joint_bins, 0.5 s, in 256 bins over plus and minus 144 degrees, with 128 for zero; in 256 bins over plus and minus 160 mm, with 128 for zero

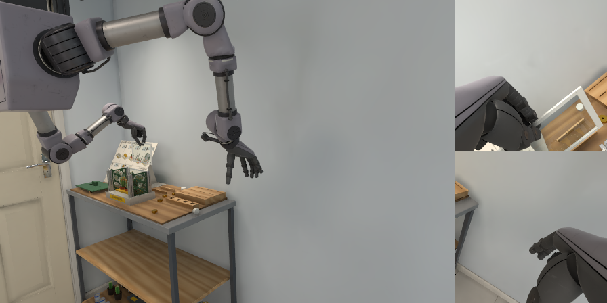R joints -65 130 103 -25 -22 153, 487 -386 219, 0 0 -100, 100 0 0, 96, tips 15 -12 123, 26 105 124, 5 106 125, -16 106 122, -40 102 103. L joints 15 18 111 18 -79 3, 563 341 294, 17 0 -99, -98 7 -17, 0, tips 15 -41 124, 21 -53 125, 5 -53 124, -12 -43 56, -28 -40 50. Torso joints 638. Base. Camera -273 -1008 453, 74 65 -14, 66 -75 -4

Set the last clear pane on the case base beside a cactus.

128 128 128 128 128 128 255 128 128 128 128 128 128 128 128 128 128 128 128 128 128 128 107 148 143 134 140 146 0 129 128 128 128 128 128 128 128 128 128 128 128 128 128 128 128 128 128 128
